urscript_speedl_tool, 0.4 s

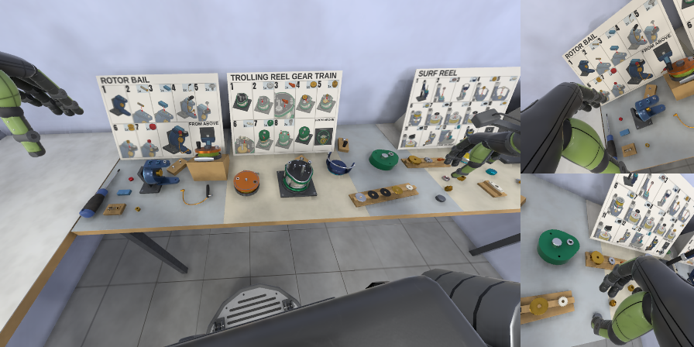R 530 345 323, -1 100 -1, 46 1 89, 35, tips 15 22 124, 24 72 125, 6 72 125, -10 40 66, -22 39 60. L -341 166 250, 0 100 0, 22 0 -98, 96, tips 15 12 123, 21 -106 124, 4 -106 125, -13 -107 122, -28 -104 102. Base. Camera 495, 0 75 66, 100 0 0

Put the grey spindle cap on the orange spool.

speedl(in_tool([-0.141, 0.058, 0.142, 0.00, 0.02, 0.07]), a=5) # right
rq_move(161) # right
set_thumb([0.000, 0.000, 0.000]) # right
set_index([0.000, 0.000, 0.000]) # right
set_middle([0.000, 0.000, 0.000]) # right
set_ring([0.000, 0.000, 0.000]) # right
set_little([0.000, 0.000, 0.000]) # right
speedl(in_tool([0.001, 0.000, 0.000, 0.00, 0.00, 0.00]), a=5) # left
rq_move(0) # left
set_thumb([0.000, 0.000, 0.000]) # left
set_index([0.000, 0.000, 0.000]) # left
set_middle([0.000, 0.000, 0.000]) # left
set_ring([0.000, 0.000, 0.000]) # left
set_little([0.000, 0.000, 0.000]) # left
set_base([0.000, 0.000, 0.000])
